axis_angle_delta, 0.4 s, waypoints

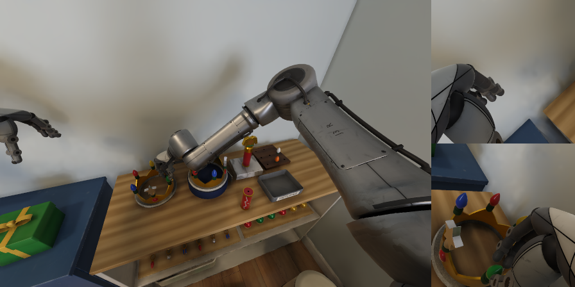R 575 152 120, -5 2 -100, 64 77 -1, 16, tips 16 33 134, 26 65 135, 6 66 135, -12 46 60. L 546 487 341, 0 0 -100, -100 0 0, 104, tips 9 10 133, 25 -112 135, 6 -113 135, -11 -113 131. Base. Camera 142 -7 612, 79 -9 -61, -12 -99 0

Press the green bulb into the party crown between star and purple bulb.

right position: -1.3 -1.1 7.5; rotation: -0.86 -0.11 0.51 0.1; gripper: 4.5; thumb: -0.2 -1.3 0.0; index: 0.0 1.6 0.0; middle: 0.0 1.5 0.0; ring: 0.1 -0.2 0.9
left position: 0.0 0.0 0.0
base: 0.0 0.0 0.0
